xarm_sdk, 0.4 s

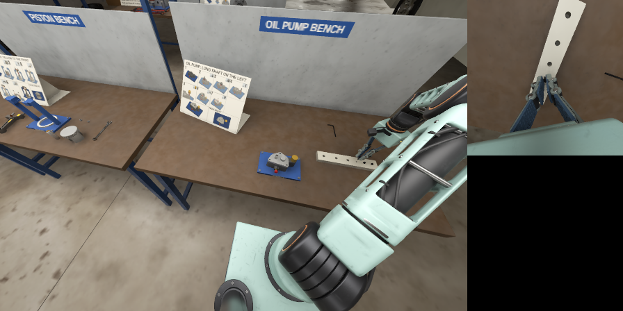R 538 -347 74, 0 0 -100, 83 56 0, 8. Base. Camera -9 151 672, 56 13 -82, 22 -98 0
arm.set_servo_cartesian([538.1, -346.5, 73.9, 179.8, 0.2, 124.3])
arm.set_gripper_position(47)
base.move(0.0, 0.0, 0.0)

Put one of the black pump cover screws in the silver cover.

arm.set_servo_cartesian([522.6, -285.0, 133.3, 179.9, 0.0, 163.7])
arm.set_gripper_position(0)
